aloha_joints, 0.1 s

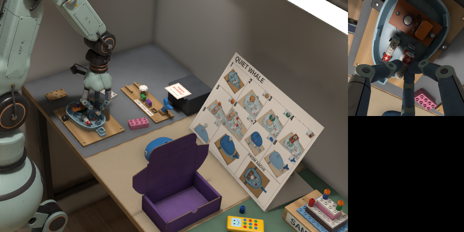R joints -9 3 133 -2 37 10, 287 50 63, -7 0 -100, 100 1 -7, 7, tips 0 -15 146, 10 7 143, -1 7 144. Torso joints 166. Base. Camera -413 -1255 1204, 49 62 -62, 81 -58 6
[-0.157, 0.059, 2.326, -0.035, 0.638, 0.175, 0.05, 0.000, -0.015, 0.146, 0.010, 0.007, 0.143, -0.001, 0.007, 0.144, 0.166, 0.000, 0.000, 0.000]

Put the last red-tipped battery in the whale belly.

[-0.159, 0.059, 2.330, -0.036, 0.628, 0.186, 0.05, 0.000, 0.005, 0.135, -0.007, -0.005, 0.130, 0.018, -0.011, 0.126, 0.166, 0.000, 0.000, 0.000]
